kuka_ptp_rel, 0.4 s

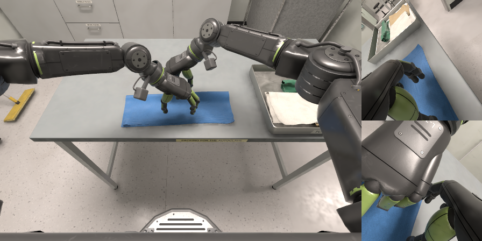R joints 87 14 -96 58 123 -58 -60, 562 14 873, 1 2 -100, -3 100 2, 73, tips 15 3 124, 23 91 126, 6 92 125, -10 40 66, -21 39 59. L joints 93 29 -107 94 114 -42 -37, 461 7 870, 0 -1 -100, -3 100 -1, 74, tips 15 -2 124, 24 -91 125, 6 -91 125, -10 -40 66, -22 -39 59. Torso joints 371. Base. Head 0 55. Camera 96 1 1329, 57 0 -82, 0 -100 0

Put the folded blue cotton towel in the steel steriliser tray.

R: PTP_REL {A1 -0.61, A2 -0.23, A3 0.08, A4 -0.46, A5 -0.23, A6 0.21, A7 -0.40}
R: GRIP(74.0)
L: PTP_REL {A1 -0.50, A2 -0.10, A3 -0.05, A4 -0.21, A5 -0.28, A6 0.25, A7 -0.15}
L: GRIP(74.0)
